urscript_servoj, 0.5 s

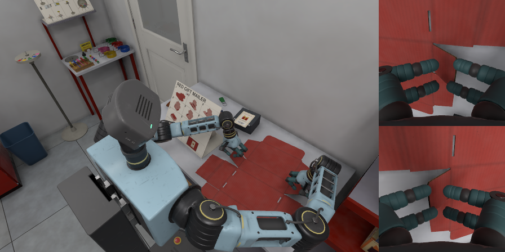R joints 66 46 -76 61 -87 77 95, 553 -309 50, -2 28 -96, -9 96 28, 14, tips 19 -21 107, 19 9 105, -19 9 105, -19 -14 105. L joints 47 8 -50 71 -130 87 139, 524 -4 49, 3 -28 -96, -9 96 -28, 17, tips 18 22 107, 19 -11 106, -19 -11 106, -19 15 105. Torso joints 739. Base. Camera -94 -413 991, 46 55 -70, 71 -70 -8
servoj([1.1438, 0.8086, -1.3179, 1.0698, -1.5123, 1.3395, 1.6659]) # right
rq_move(223) # right
set_thumb([0.019, -0.021, 0.107]) # right
set_index([0.019, 0.009, 0.105]) # right
set_middle([-0.019, 0.009, 0.105]) # right
set_ring([-0.019, -0.014, 0.105]) # right
servoj([0.8247, 0.1338, -0.8714, 1.2350, -2.2749, 1.5183, 2.4195]) # left
rq_move(216) # left
set_thumb([0.018, 0.022, 0.107]) # left
set_index([0.019, -0.011, 0.106]) # left
set_middle([-0.019, -0.011, 0.106]) # left
set_ring([-0.019, 0.015, 0.105]) # left
set_torso([0.739])
set_base([0.000, 0.000, 0.0000])

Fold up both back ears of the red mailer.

servoj([1.1374, 0.7805, -1.2910, 1.1929, -1.4681, 1.3255, 1.7943]) # right
rq_move(183) # right
set_thumb([0.019, -0.024, 0.110]) # right
set_index([0.019, 0.023, 0.109]) # right
set_middle([-0.019, 0.023, 0.109]) # right
set_ring([-0.019, -0.023, 0.109]) # right
servoj([0.8883, -0.0280, -0.8702, 1.0800, -2.2692, 1.4354, 2.4427]) # left
rq_move(184) # left
set_thumb([0.018, 0.024, 0.111]) # left
set_index([0.019, -0.023, 0.109]) # left
set_middle([-0.019, -0.023, 0.109]) # left
set_ring([-0.019, 0.023, 0.109]) # left
set_torso([0.737])
set_base([0.000, 0.000, 0.0001])
